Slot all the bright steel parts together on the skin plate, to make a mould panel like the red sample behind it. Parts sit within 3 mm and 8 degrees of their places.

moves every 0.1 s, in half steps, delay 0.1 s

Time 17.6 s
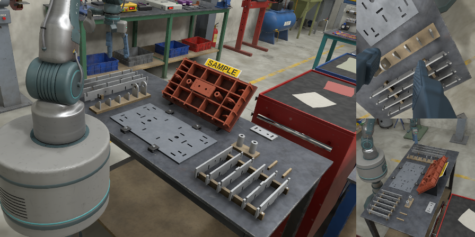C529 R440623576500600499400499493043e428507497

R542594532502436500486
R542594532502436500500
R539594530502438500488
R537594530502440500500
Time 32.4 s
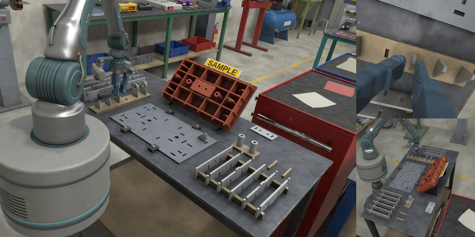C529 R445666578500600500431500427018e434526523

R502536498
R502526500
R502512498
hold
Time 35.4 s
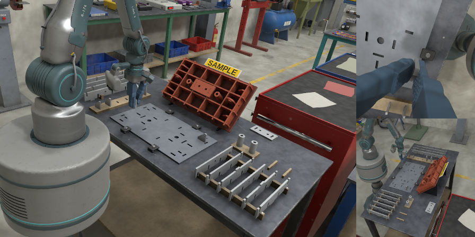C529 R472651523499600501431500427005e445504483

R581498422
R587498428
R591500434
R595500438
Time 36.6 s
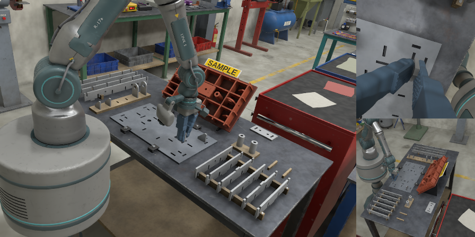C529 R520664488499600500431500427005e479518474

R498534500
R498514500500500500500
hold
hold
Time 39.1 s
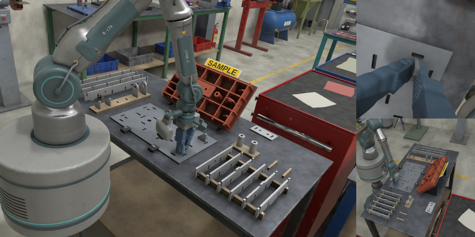C529 R520675489500600500431500427005e486523476

R498504500500500500510
R498504500500500500509
hold
hold
hold
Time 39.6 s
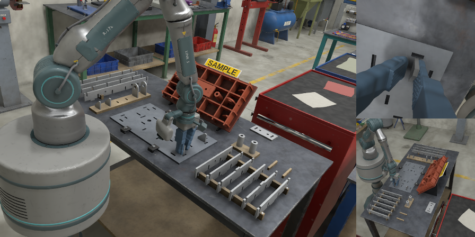C529 R520676489499600499431499427015e486524477

hold
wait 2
R496490496
R494480494
R494460494
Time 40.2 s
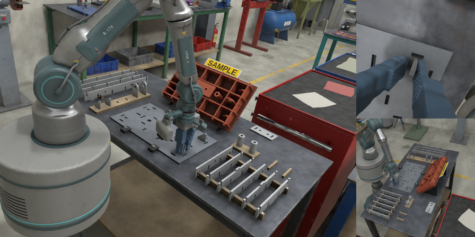C529 R520674489500600500431500427015e485522476

R496438498
R496414500
R490400504
R473402517
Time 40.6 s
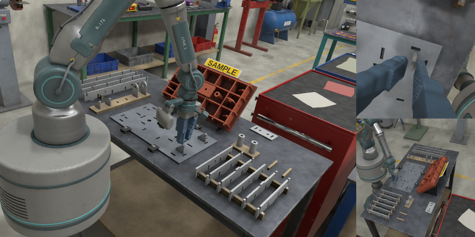C529 R519658489500600500431500427015e472512472

R453414532500500500500
R430444549
R417472560
R409492566
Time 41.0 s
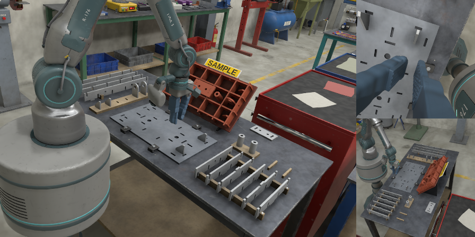C529 R506645498501600499431500427015e456505472

R409496566
R407498564
R407498566
R405500566
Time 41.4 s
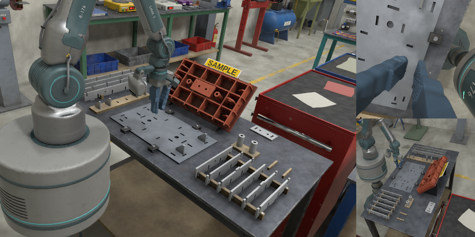C529 R487645512501600499431500427015e447503476

R407500566
R407500564
R407498566
R407498566
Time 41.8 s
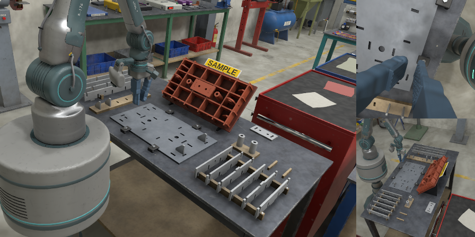C529 R468645526501600499431500427015e439502482

R407498566
R409500564
R409500566
R409500566
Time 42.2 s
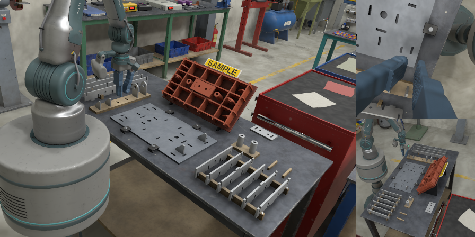C529 R450645540501600499431500427015e432504488

R409502566
R411510562
R419524558502500502503
R436548543
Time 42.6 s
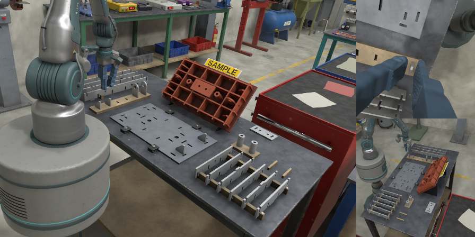C529 R432647554501600499431500427015e425507498

R457566530
R477570515502500504500
R490560504
R498534496
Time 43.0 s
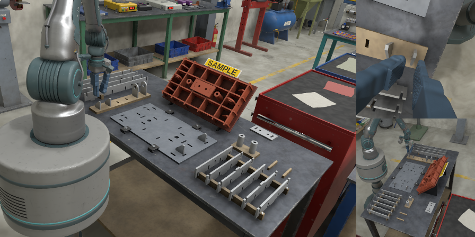C529 R425661558500600500431500427018e423515511

R500510496
hold
hold
R502498498
hold
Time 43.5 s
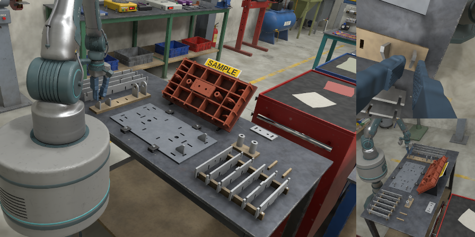C529 R425663558500600500431500427018e423516512

hold
hold
R502498496
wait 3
R502508498
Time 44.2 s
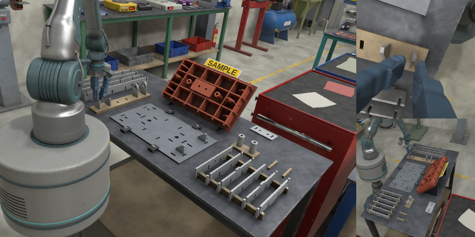C529 R426663558500600500431500427018e423516512

R504522496
R504534498
R502540498
R502536500
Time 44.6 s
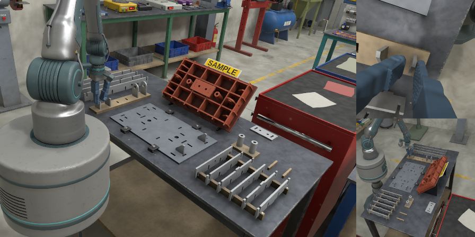C529 R426670558500600500431500427018e424520517

R502528498
R502514498
hold
hold
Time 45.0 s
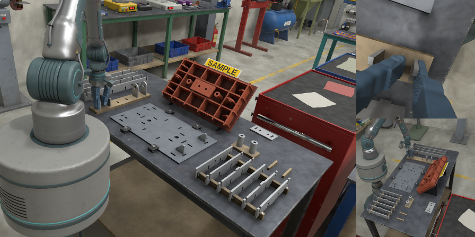C529 R426674558500600500431500427018e424523520

R500496498500498500482
hold
hold
hold
R502498496
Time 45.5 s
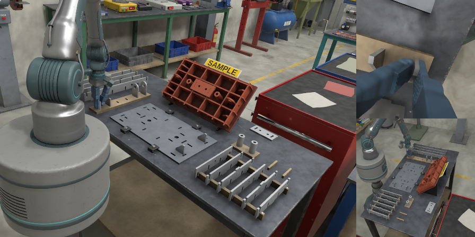C529 R426674558500600500432500427005e424523520

hold
hold
hold
R500482498
R500464498502502500500
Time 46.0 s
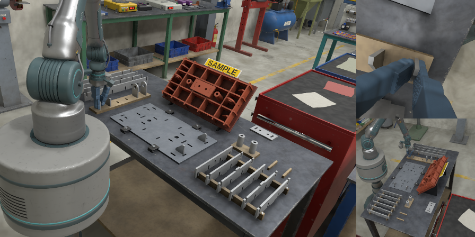C529 R426674558500600500432500427005e424522519

R502438496502506500500
R504422494500514500500
R509422488498536500500
R513436481498558500500
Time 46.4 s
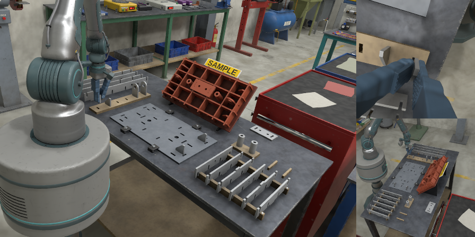C529 R427660558500600501426500433005e424513508

R517460479500570500500
R517478477500574500500
R517490475500576500500
R517496477500576500500
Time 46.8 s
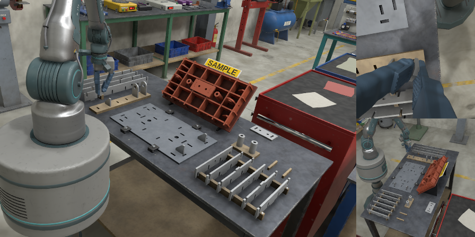C529 R430653553500600500402500478005e426509501

R519498477500574500500
R521498479500574500500
R521496481500574500500
R523498483500576498500
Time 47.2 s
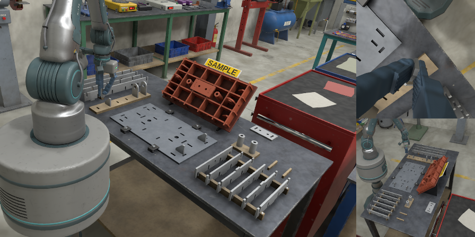C529 R434653549500600500406500533005e428508499

R525498487500576498500
R528498489500574500500
R530496491502574500500
R532496493502576500500
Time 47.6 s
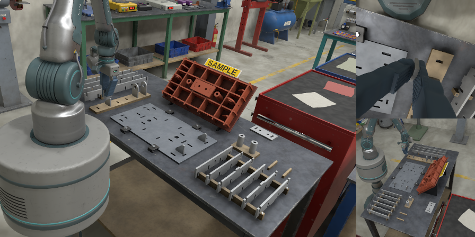C529 R440653547500600500437500578005e430508498

R534496494500576498500
R536498496500574498500
R538498498500574500500
R538498500500576500500
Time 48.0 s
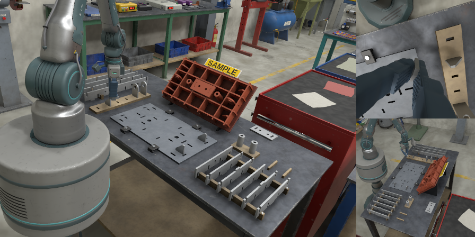C529 R447653546500600500488500599005e434508498

R538502500500576500500
R538510500500574498500
R538528500500572498500
R536544500500566498500
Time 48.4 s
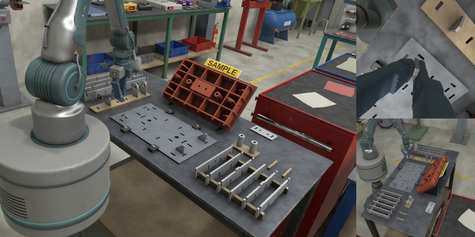C529 R455655547500600500543500590005e439511501

R524560499500548500500
R512562499502526500500
R504548500502510498500
R500530498
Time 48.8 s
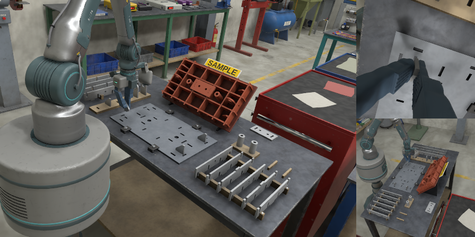C529 R460668547500600500568500573005e445518510

R498512498
hold
R500498498
hold
hold
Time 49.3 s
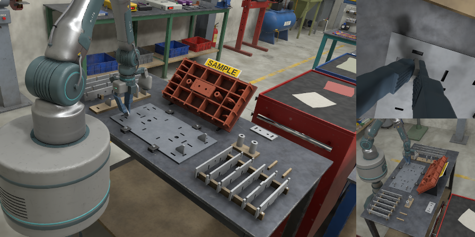C529 R460671547500600500568500573005e445519512

hold
R500500500500502502500
R500502500
R500506500
R498506498
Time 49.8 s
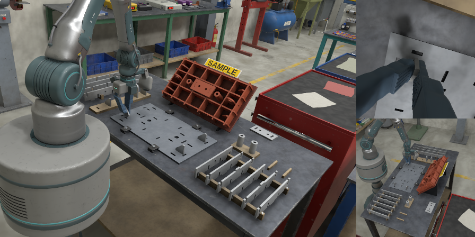C529 R460671547499600500569500573005e446520513

R498506498
R500506498
R500506498
R500508498
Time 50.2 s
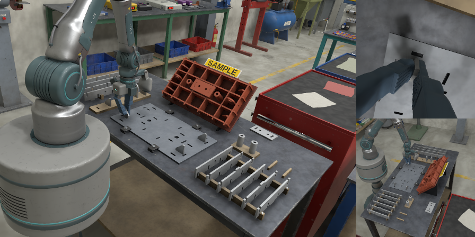C529 R460673548500600500569500573005e446521514

R500510498
R500508498
R500504498
hold
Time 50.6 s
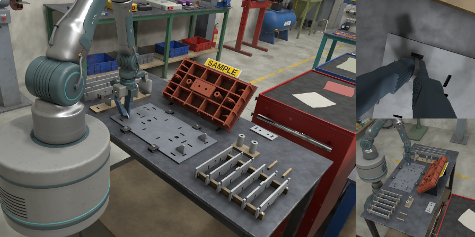C529 R460675547500600500569500573005e447522515

hold
R500504498500500500510
R500504498500500500509
hold
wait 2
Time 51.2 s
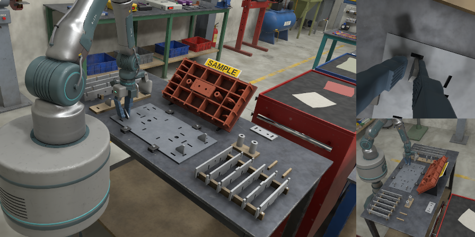C529 R460676548500600500569500573015e447523516

hold
hold
hold
R502492500
R504482504
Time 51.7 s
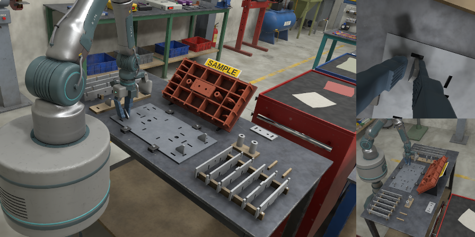C529 R460676547500600500569500573015e447523515

R504462502
R500440500
R498416498
R494404502
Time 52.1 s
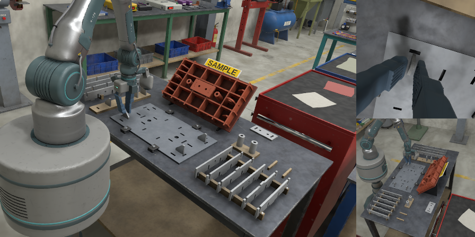C529 R460666548500600500569500573015e443515507

R481404517
R464414534
R444442553
R431472567
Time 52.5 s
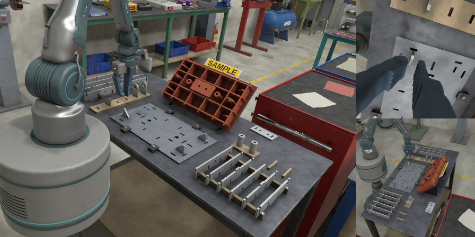C529 R455647553500600500569500573015e435508498

R425502570
R431524563
R446548547
R465566532
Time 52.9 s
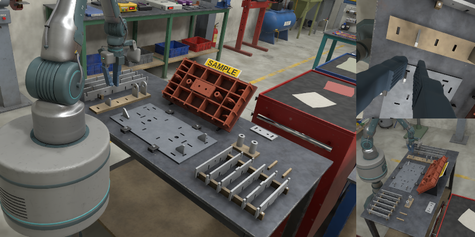C529 R441649567500600499569500573015e430514508

R483568515
R494556502
R498532496
R500510496
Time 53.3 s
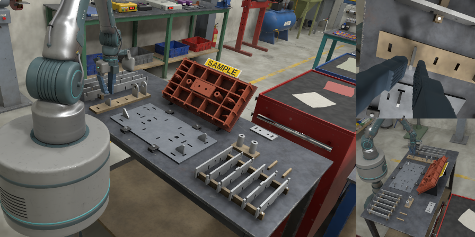C529 R437662570500600499569501573015e430520517

hold
hold
hold
R502510498
